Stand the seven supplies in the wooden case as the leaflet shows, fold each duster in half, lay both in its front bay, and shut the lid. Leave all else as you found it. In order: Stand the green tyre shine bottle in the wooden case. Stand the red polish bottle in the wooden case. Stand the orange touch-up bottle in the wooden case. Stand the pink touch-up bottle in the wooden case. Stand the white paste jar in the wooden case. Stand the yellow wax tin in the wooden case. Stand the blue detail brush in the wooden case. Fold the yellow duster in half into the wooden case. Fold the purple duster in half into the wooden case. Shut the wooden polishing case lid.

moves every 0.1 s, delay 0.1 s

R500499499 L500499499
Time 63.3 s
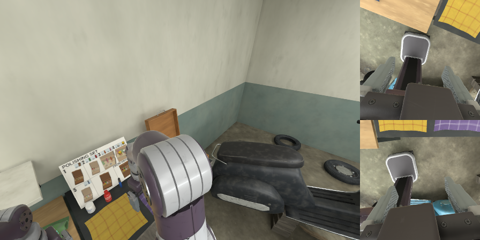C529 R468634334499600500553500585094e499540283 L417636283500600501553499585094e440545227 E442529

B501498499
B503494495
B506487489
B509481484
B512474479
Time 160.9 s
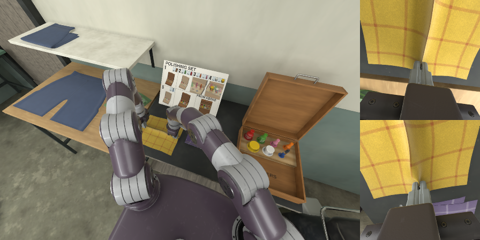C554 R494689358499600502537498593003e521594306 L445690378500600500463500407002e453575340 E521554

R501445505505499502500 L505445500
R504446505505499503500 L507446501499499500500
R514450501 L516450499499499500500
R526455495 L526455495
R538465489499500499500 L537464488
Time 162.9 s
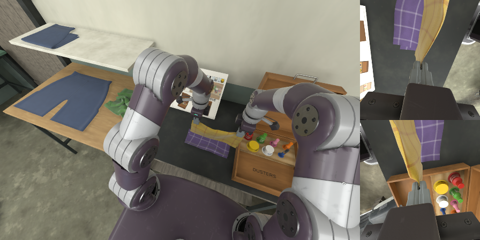C554 R573645333499600501535499594003e562545280 L526645351500600501464500407002e492544308 E521554

R551499479 L551499480501500498500
R551500479 L552499480
R551500480 L552499480501500497500
R551499480 L552499480501500497500
R552499480 L552499481502500495500
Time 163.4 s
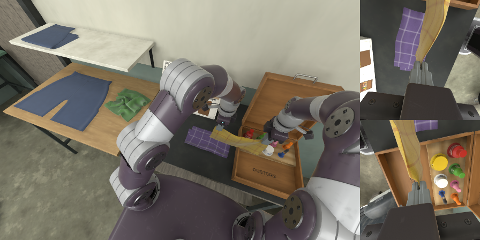C554 R600644324499600501535499594003e573544275 L552645341502600502464502407002e505548305 E521554

R552500480 L552499481502500494500
R552500480 L552499481502500494500
R551499480500500498500 L552499481502500493500
R550499480 L550499481502500493500
R546499482501500498500 L547499482502500492500
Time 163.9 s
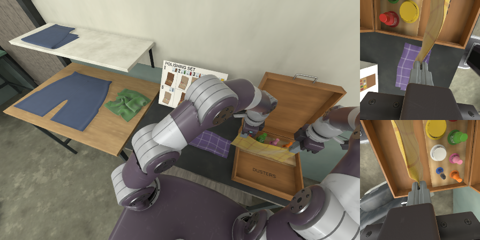C554 R626644313500600501535499594003e585547272 L579645332510599506465509407002e517554301 E521554

R537499485501500498500 L538499486502500493500
R527499489501500497500 L528499490502500494500
R514499494 L515498494
R504499498
hold
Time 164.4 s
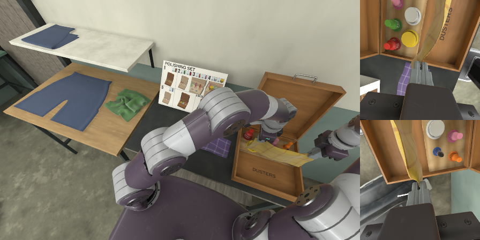C554 R641644308502600503535497594003e593550270 L594645326519598508466514407002e524560298 E521554

hold
hold
hold
hold
R498499500
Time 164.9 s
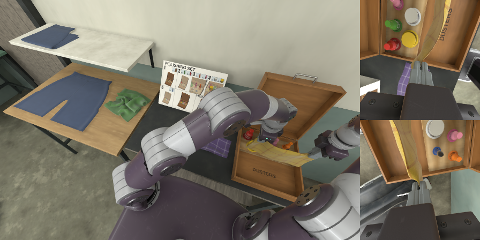C554 R641644308503600502535497594003e593550270 L594645326519598508466514407002e524560298 E521554

hold
hold
hold
hold
hold
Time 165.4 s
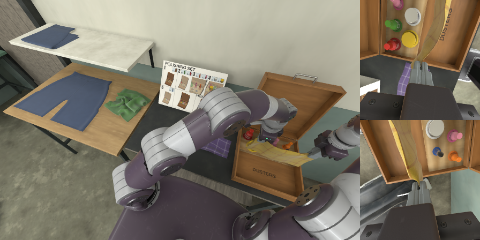C554 R641645308503600502535497594003e593550270 L594645326519598508466514407002e524560298 E521554

hold
hold
R500510502499500501500 L500511502500500501500
R502522505 L501523504499500502500
R503533505499500502500 L502534504498500503500
R502537502499500502500 L501538501498500504500
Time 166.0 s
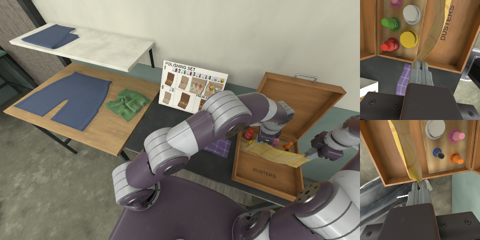C554 R642651310502600501535498594003e596553273 L595651328516598507466512407002e527563299 E521554

R499538495 L497540493498500505500
R495536487500499500500 L493538486498499506500
R492534481 L490535480498499506500
R491533478 L488534477497500506500
R491532476 L487533476497500505500
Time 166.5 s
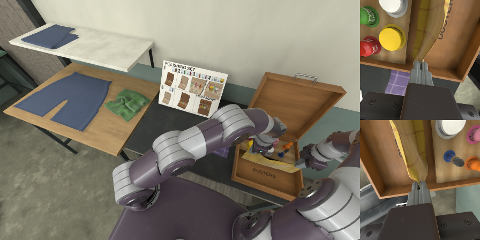C554 R641670305499600500534500594003e602562276 L592671322506600503466505406002e533576300 E521554

R490531474 L488532475498500504500
R490529472 L487530473
R489527471 L487527472499500501500
R489522472 L488522473
R490516476500500499515 L490516475500500500516
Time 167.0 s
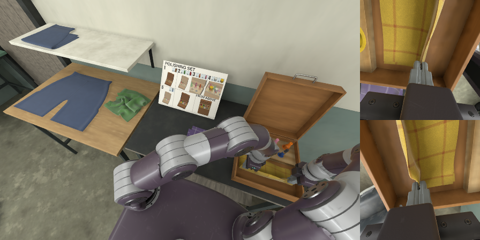C554 R636687291500600500534500594003e606568273 L586688309500600500465500406002e537582295 E521554

R493508484 L493508483
R495502491 L496502491
R496497492 L496498492
R495494489 L495494489
R496482491 L496483491
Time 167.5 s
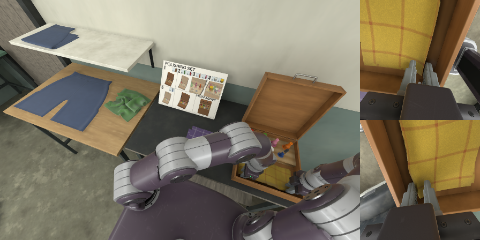C554 R633689283500600500535500594018e607569269 L584690301500600500465500406018e537581290 E521554

R496470497500500500506 L496471497500500500505
R491460504 L491460505
R483457510499500501521 L482457511499500500521
R472464518 L471464518
R462475524500500500505 L462476524500500501506
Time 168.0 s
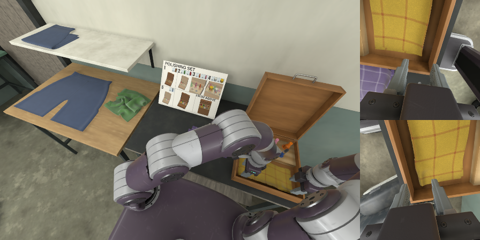C554 R629673285500600500535500594045e599557266 L579674303501600500465500406044e531569290 E521554

R456486529 L457487529
R454493529 L455493530
R454497529 L454497530
R454499529 L454499530
R454499530 L454500530
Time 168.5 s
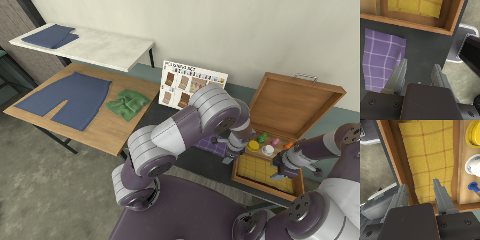C554 R607668300501600500535500594050e584551272 L557669318501600500465500406050e519558298 E521554

R453499530500500501500 L454500530
R453500530 L454500530
R453503530 L454502529
R454506530 L454507529
R455510529 L456511529
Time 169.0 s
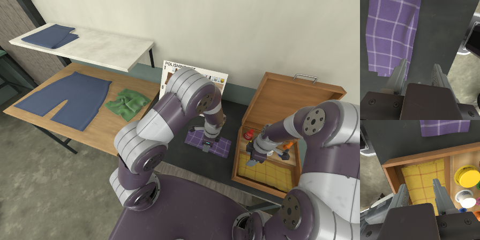C554 R584669316501600499535500594050e572552281 L535670334501600500465500406050e507554307 E521554

R457516527e488508512 L458517528500500501500e488506531
R461521525e481520525 L462521525e496504520
R469522520e490512516 L469522520e491514527
R477520514e488518519 L478520515e495509513
R487512507e494509509 L488512507e496509512
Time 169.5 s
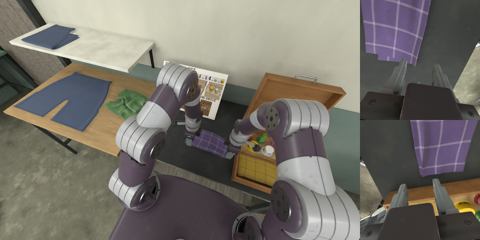C554 R565679328500600499535500594050e562561292 L516680346500600499465499406050e500559320 E521554

Re498504505 L495504502e500504504
hold
hold
R499500500 L500500499
hold
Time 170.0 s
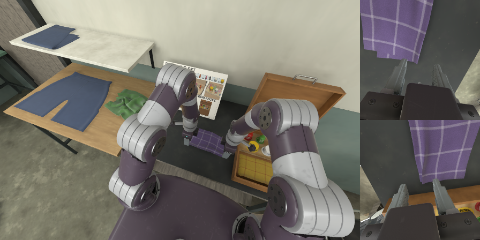C554 R563681329500600500535500594050e560563295 L514682348500600500465500406050e499561324 E521554

R499506499501500500496 L500506500501501499496
R500517497503502499500 L500517501502502499500
R500526497503503499500 L499526502503502499500
R499529499503503499500 L500529502504502498500
R499527499503502499500 L500526501503502498500
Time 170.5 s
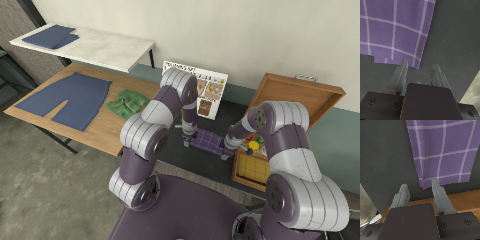C554 R563689329501600503537497593046e560568298 L514691349501600503463503407046e501566326 E521554

R500520499 L500519499
R500512499501500499491 L500511500501500500490
R501505502502500499500 L501505502501500500500
R502501504502500499490 L502502505502500499487
R502500506502500500500 L502502506502500499500
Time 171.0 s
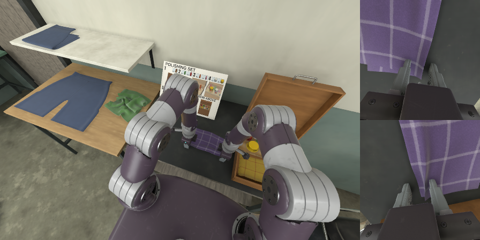C554 R563697330503600506538493592026e560575302 L515698350502600505462506408027e503573330 E521554

R502500506501500500491 L502502506502500499491
R502501506 L503503507
R502501506500500500491 L502503506500500500492
R502501506501500500491 L503503507500500500491
R502502505501500500494 L503503507500500500495
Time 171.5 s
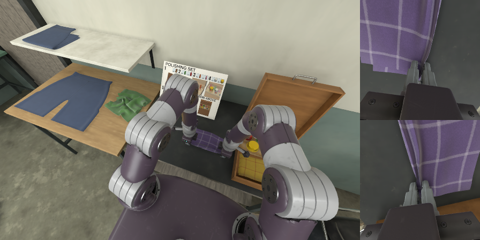C553 R564697333503600507538493592011e561576303 L516698353503600507462507408010e503574331 E521554

R502501504500500500494 L502503505501500499495
hold
hold
R501502501
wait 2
R500489502 L501490501
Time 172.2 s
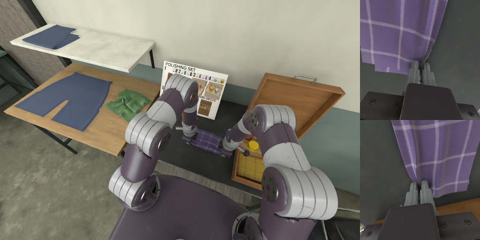C554 R565697334503600507538492592008e561576303 L516697353503600507462508408008e503574331 E521554

R499474502 L501474500500500500500
R499458502498499500500 L501459498498499501500
R498448502497498501500 L501449497497499501500
R498443502496498502500 L501444497496498501500
R499444502496498502500 L501443498496498502500
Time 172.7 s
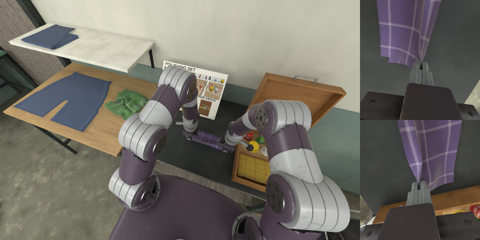C554 R564679334502600505537495593003e560560293 L516680352503600505463506407003e497558321 E521554

R501444502496498501500 L502443500496498502500
R505445500497498501500 L505445500497499502500
R516450496 L516450496
R529458490 L529457490
R542471485 L542470485499500500500
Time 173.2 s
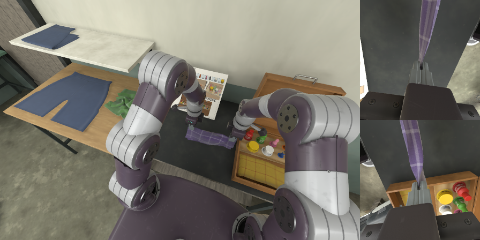C554 R567654334500600501534499594003e561549283 L520655352501600501465501406003e493546311 E521554

R549483482 L549482483
R552493481 L552492482
R553497481 L553497481500500499500
R552498480499500499500 L553498480501500498500
R552498480 L553498480502500497500
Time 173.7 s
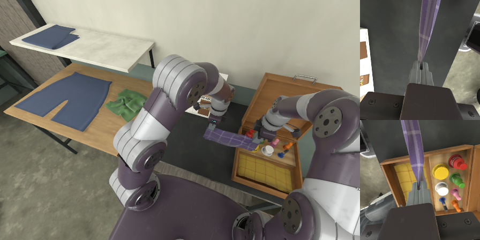C554 R591646326499600501534499594003e570545276 L544647344500600501465501406003e503547306 E521554

R553499480 L554498480502500495500
R553500480 L554499481502500494500
R553500480 L554499481502500493500
R553499480500500498500 L554498481502500493500
R552499481501500498500 L553498482503500492500
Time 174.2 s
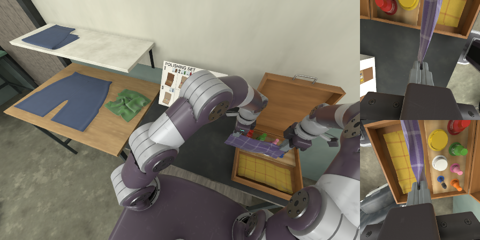C554 R618646316499600501534500594003e583547273 L571646334507600504466506406003e515553302 E521554

R548499482501500498500 L549499483502500492500
R538499485501500498500 L540498486502500493500
R528499489501500497500 L529498489501500494500
R515498494 L515498494
L504498497
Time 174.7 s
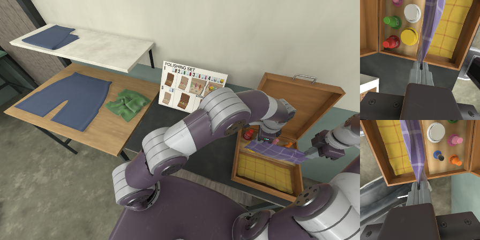C554 R640646309501600503534497594003e593551271 L594646326517598508467513407003e525561298 E521554

hold
hold
L499499499500500499500
hold
hold
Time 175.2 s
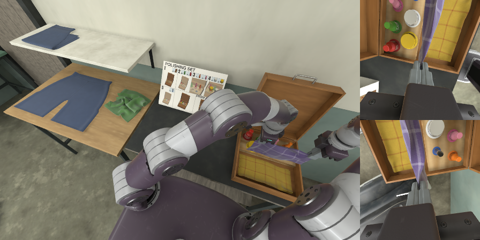C554 R642645308503600503534497594003e594551270 L595646326519598508467514407003e525561298 E521554

hold
hold
hold
R499499499
hold
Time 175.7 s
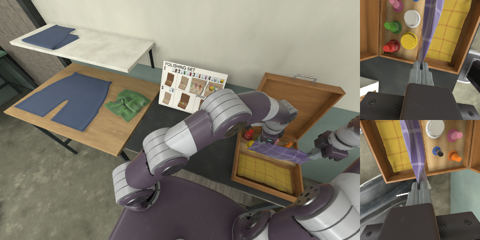C554 R642645308503600503534497594003e594551270 L595646326519598508467514407003e525561298 E521554

hold
hold
hold
hold
R499510503499500501500 L500510503500500501500
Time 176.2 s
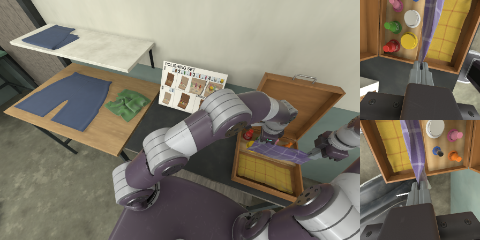C554 R642646308503600503534497594003e594551270 L595646326519598508467514407003e525561298 E521554

R500522506 L500522506499500503500
R501533505499500502500 L500533505499500504500
R500536501499500501500 L499537501498500504500
R497537494 L495538492498500505500
R494535487500500500500 L492536485498500506500
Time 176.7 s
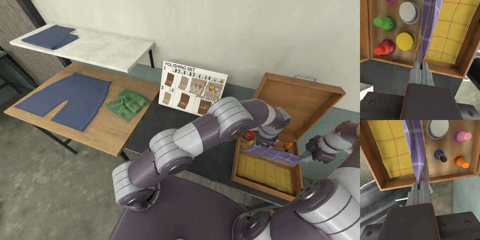C554 R642660309500600500534500594003e599558275 L595661327513599505466509406003e530570300 E521554

R492533481 L489534480498500506500
R491532477 L488533478497500506500
R491531476 L488532477498500505500
R490530475 L488531475498500504500
R490528473 L488528474
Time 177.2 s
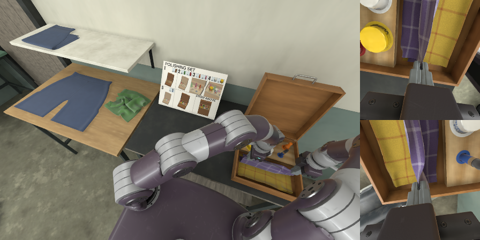C554 R639678300500600500534500594003e604565275 L591679317502600501466502406003e536579298 E521554

R489525472 L488526472
R489521473 L488522473500500500500
R490515477499500500515 L490516476500501501515
R493508484 L493508485
R496502491 L495502492
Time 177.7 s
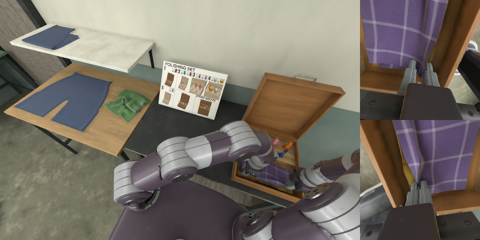C554 R634690287499600500534500594018e607570271 L586691304500600501465501406018e538583293 E521554

R496498491 L496497492
R495493489 L496493489
R496481491 L496482490
R498469496 L497469496
R499456501 L496456500
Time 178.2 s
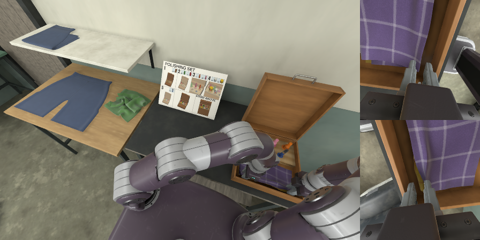C554 R633683283500600500534500594018e604564267 L584684300500600501465501406018e536577289 E521554

R498448505501500500500 L494449503
R498444511503500499500 L485448508
R498445516505500498510 L475452513500499500510
R497447522507500498500 L464462519
R497449526508500498500 L457472523
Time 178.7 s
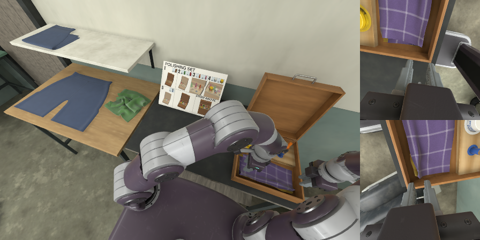C554 R633659288503600505534494594018e593550262 L577662304501600501466501406028e526561290 E521554

R496451531509500497500 L453483526
R496451534511500497500 L450490527
R496453537512500497500 L449495528
R496454539512500496500 L449497527
R495456541512500496500 L450499527500500501500
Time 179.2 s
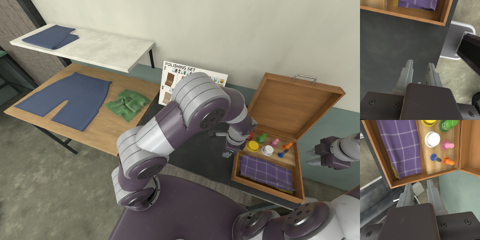C554 R631634304509597523534476591028e581540258 L553655318501600500466501406028e510549295 E521554

R495456541513500496500 L452500526
R495456541513500496500 L459500522
R496455542513500496500 L467499517
R497457543513500496500 L481499509
R498459545513500496500 L492499503
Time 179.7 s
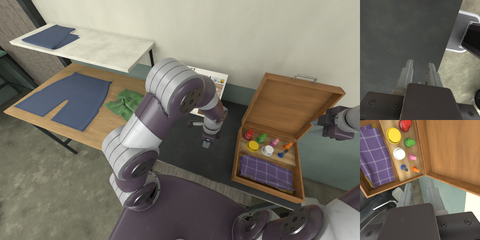C554 R630612325516589542531455584028e574536256 L533655329501600500466501406028e499545300 E521554

R500461546512499496500 L498500500
R503463548512499496500
R505468550511500496500
R507472552510500496500
R511477553509500497500
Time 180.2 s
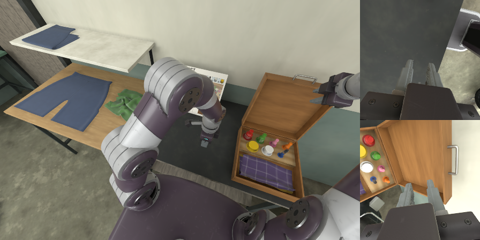C554 R632593353522577559527437573028e576538265 L532655330501600501466501406028e498544300 E521554

R513483551508500497500
R513489543506500498500
R510492533
R505495519
hold
